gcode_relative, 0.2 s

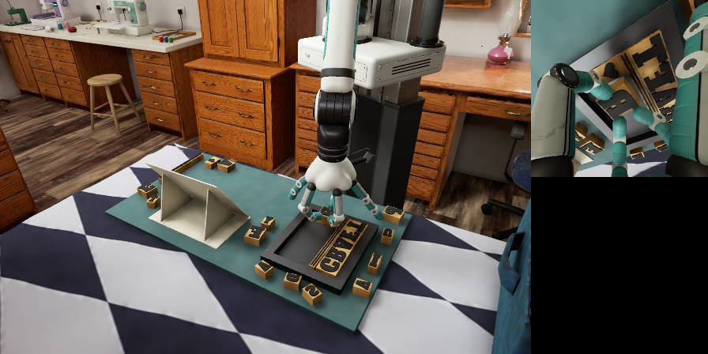R 406 363 65, 0 0 -100, 84 54 0, 36, tips 0 -27 133, 105 -34 136, 14 21 133, -15 21 133, -100 -32 139. Base. Camera 847 866 567, -42 -74 -52, -86 51 -4

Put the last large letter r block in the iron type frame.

G91 G1 X3.4 Y0.3 Z-1.4 A-0.1 B0.1 C-4.1 S20.6
